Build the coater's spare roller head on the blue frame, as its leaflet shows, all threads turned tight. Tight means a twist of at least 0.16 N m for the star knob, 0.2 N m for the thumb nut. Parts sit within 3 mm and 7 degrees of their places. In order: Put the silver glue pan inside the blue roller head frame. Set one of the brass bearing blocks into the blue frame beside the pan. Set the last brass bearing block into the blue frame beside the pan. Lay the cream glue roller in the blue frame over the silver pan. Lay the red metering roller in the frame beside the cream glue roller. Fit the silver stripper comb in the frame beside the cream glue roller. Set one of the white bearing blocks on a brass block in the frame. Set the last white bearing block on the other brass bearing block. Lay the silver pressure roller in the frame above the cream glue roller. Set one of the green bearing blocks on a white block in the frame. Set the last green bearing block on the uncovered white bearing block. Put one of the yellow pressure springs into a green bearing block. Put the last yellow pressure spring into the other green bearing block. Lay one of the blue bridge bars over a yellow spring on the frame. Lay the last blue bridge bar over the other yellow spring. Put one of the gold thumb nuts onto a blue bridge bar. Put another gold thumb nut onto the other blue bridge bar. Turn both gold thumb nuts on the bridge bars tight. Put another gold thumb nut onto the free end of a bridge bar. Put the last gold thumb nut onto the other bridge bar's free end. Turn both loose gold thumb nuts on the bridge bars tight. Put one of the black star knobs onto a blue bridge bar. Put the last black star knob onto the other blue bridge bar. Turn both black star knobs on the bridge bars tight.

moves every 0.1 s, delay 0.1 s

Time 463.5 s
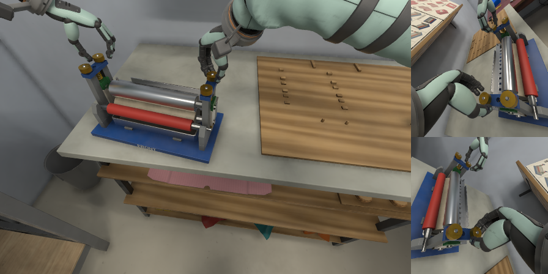C551 R501561338503600506442497581016t512528603i517557605m503555605e582532291 L433560358501600500409501459031t512483604i518439605m503440605e395541284 E500534

R500498499499548500500t505525488i500481493m501491496
R501498499500553500500t508528486i499479492m501489496
R502498500501553500500t512531484i498477491m501488495
R504497500501553499500t514530484
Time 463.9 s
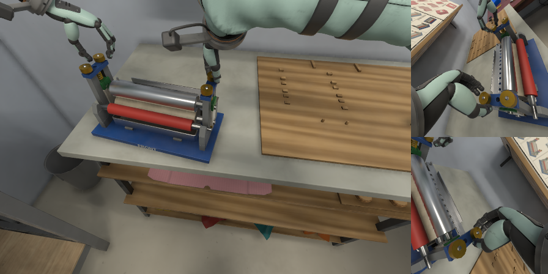C551 R500561338505600501500499600014t506529603i520556605m503555605e571520291 L433560358501600500409501459031t512483604i518439605m503440605e395541284 E500534

R503497500501547499500
R501497499501538499500t514529484m500494498
R499496501501525500500t513526486i501481492m500501501
R498496502501511500500t513522489i502483493m500504502
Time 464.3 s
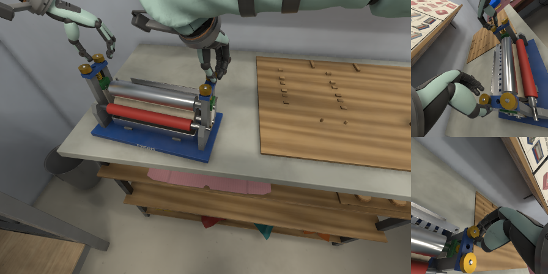C551 R501561338506600498564498577006t507532602i515554604m504545601e550508288 L433560359501600500409501459031t512483604i518439605m503440605e395541285 E500534

Rt508519492i502486495m500501501
R498497502t507516493i502489496m500501500
R497497502500500500500t507514495i500490497m500501500
Rt507511496i501492497
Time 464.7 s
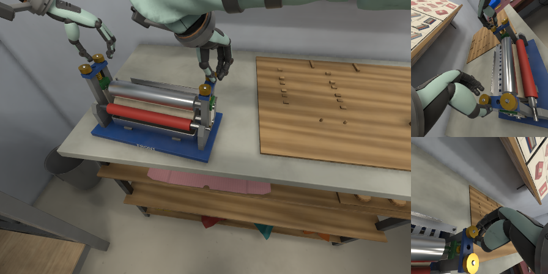C551 R501561338506600498571497570006t507532602i516553604m504547602e547508287 L433560359501600500409501459031t512483604i518439605m503440605e395542285 E500534

Rt507509497i501493498m500503501
Rt504505499i500496499m500501501
Rt501501500i499500500m500499500
Rt501500500i499501500m500499500
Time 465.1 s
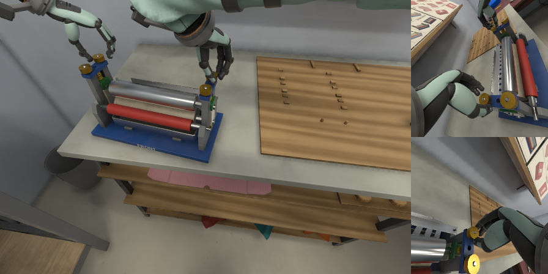C551 R501561338506600498571497570010t506530602i517554605m504550603e547507287 L433560359501600500409501459031t512483604i518439605m503440605e395541285 E500534

Rt502500499m500500499
Rt503499500i500502500m500502500
Rt503499500i500502500m500503500
Rt505491501i500508500m500509501
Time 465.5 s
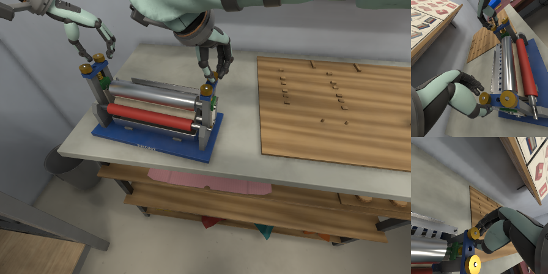C551 R501561338506600498571497570013t504528602i516556605m504550603e547507287 L433560358501600500409501459031t512483604i518439605m503440605e395541285 E500534

Rt508489502i501507501m500510502
Rt510488502i501505501
Rt506494501i501500500
Rt502499501i501498500
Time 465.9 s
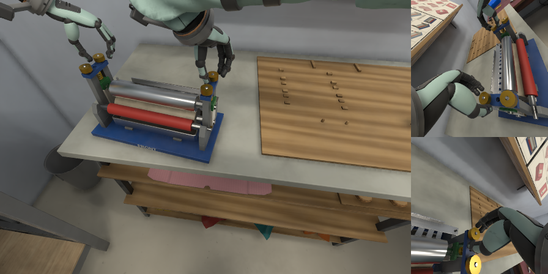C551 R501560338506600498571497570032t513517604i517563606m504560605e547507287 L433560358501600500409501459031t512483604i518439605m503440605e395541285 E500534

Rt499502500
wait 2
R501496499 L501496499
R501493499 L501493499
R502489499 L502488498
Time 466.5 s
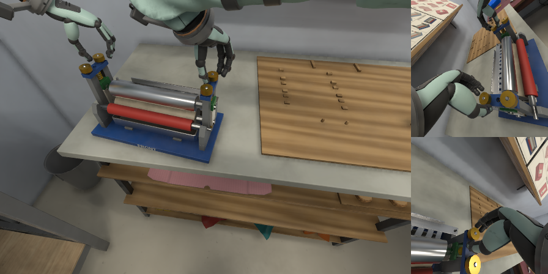C551 R501560338506600498571497570031t513518604i518561605m504561605e547507286 L433560358501600500409501459031t512483604i518439605m503440605e395541285 E500534

R503485501500498500500 L504484498500499500500
R505485508500492501500 L511485497500496500500
R508488516499485501500 L521487497500492500500
R514492526499476501500 L533492497500488501500
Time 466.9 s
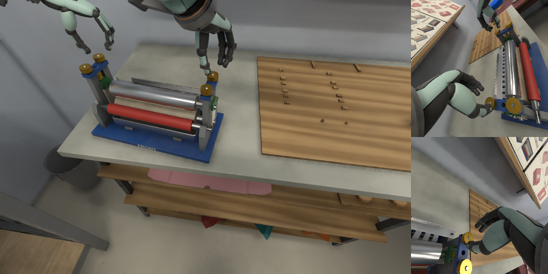C551 R502555340506600498567497574031t513518604i518561605m504561605e549506286 L435554358501600500410501456031t512483604i518439605m503440605e397538285 E500534

R518496535499468502500 L543496497500484501500e506494503
R521498542499463503500 L551497496500481500500
R523498545500460503500 L557498495500479499500
R523498544501460503500 L559498495501478500500
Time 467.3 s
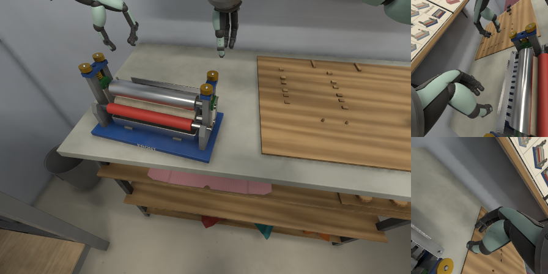C551 R508553355504600497528501596031t513518604i518561605m504561605e562517292 L453552357500600499423500436031t512483604i518439605m503440605e399535286 E500534

R522499542501463503500 L559498495500477500500
R517499534501469503500 L558498495500478499500
R512499524501477502500 L554499495501479499500
R507499514502486501500 L546499495501482500500
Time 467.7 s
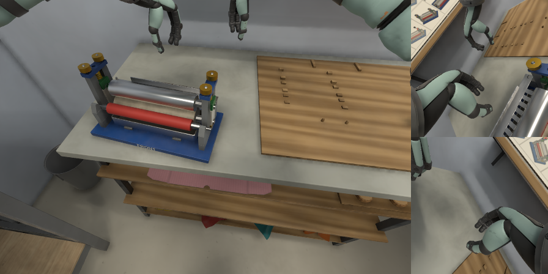C551 R516552373501600498473502596031t513518604i518561605m504561605e566529295 L478552356500600499449499414031t512483604i518439605m503440605e411529291 E500534

R503499505501494501500 L537498496500485500500
L525498497500490500500
L514498498500494500500
R499499498501500500500 L506499498
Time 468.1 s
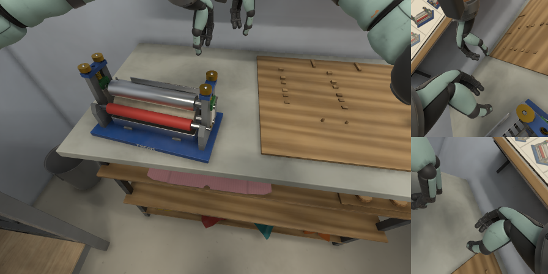C551 R518553378500600499461501592031t513518604i518561605m504561605e562531296 L495552355499600500469500405031t512483604i518439605m503440605e426524293 E500534

hold
R499498498
hold
hold
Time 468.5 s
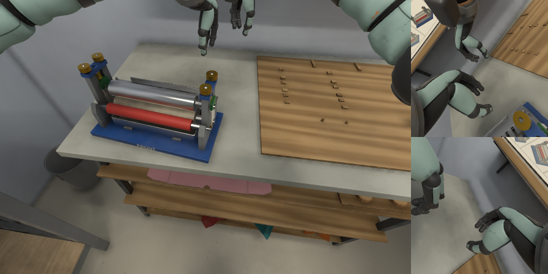C551 R518553378500600500461500592031t513518604i518561605m504561605e563531296 L497553355499600500472499404031t512483604i518439605m503440605e428523293 E500534

hold
L499498499
R499498497
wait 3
L493499499
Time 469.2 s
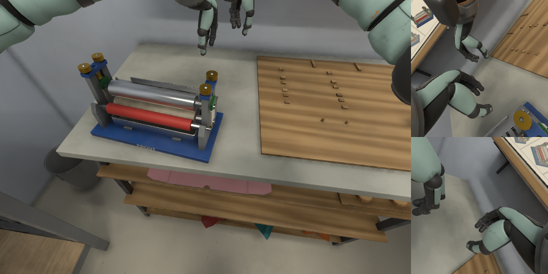C551 R518552378500600500461500592031t513518604i518561605m504561605e563531296 L497553355499600500472499404031t512483604i518439605m503440605e428523294 E500534

L485498499
L473498500
L460498500
L448498501
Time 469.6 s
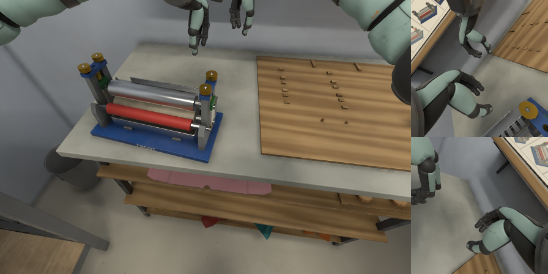C551 R518552378500600500461500592031t513518604i518561605m504561605e563531296 L490552355499600500472500404031t512483604i518439605m503440605e422524293 E500534

L440498502500499499500
L436498502e460506484
L436498501e462504480
L438498501e467507481
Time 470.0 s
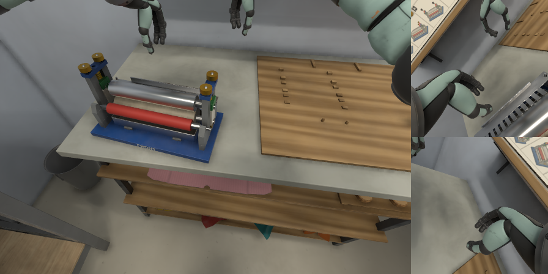C551 R518553378500600500461500592031t513518604i518561605m504561605e563531296 L465553356501600500472500404031t512483604i518439605m503440605e403526286 E500534

L441498502500499501500
L450498502
L462498501
L476501500
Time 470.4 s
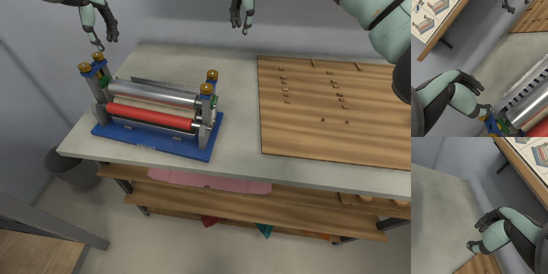C551 R518552378500600500461500592031t513518604i518561605m504561605e563530295 L439552357501600500473500404031t512483604i518439605m503440605e390528277 E500534

L488502499
L496501499
hold
hold
